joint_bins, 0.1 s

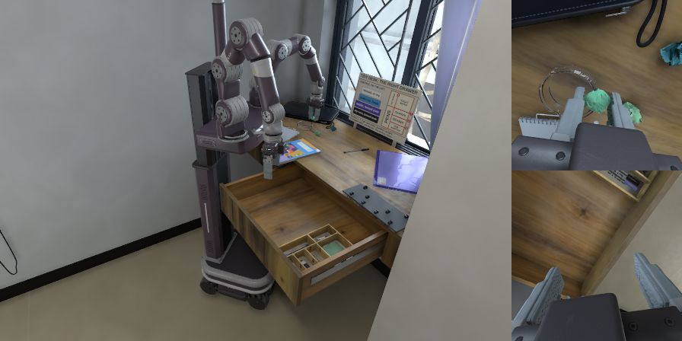R joints 24 -6 32 134 0 20 -24, 255 -276 1066, 1 -1 -100, 0 -100 1, 94. L joints 58 30 43 77 -1 31 6, 275 535 955, -1 0 -100, 89 -46 -1, 32. Torso joints 822. Base. Camera 534 -1246 1696, -28 80 -54, 94 33 -1

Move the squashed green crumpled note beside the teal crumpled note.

128 128 128 128 128 128 128 255 116 135 125 121 128 130 128 63 128 128 128 128
